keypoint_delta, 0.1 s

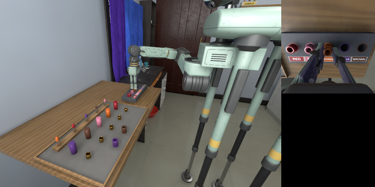R -40 359 874, 1 100 -1, 33 1 94, 20. Base. Camera 419, 0 43 90, 100 -1 0

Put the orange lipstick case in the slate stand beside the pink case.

R500508500502500505498500495 B500500500
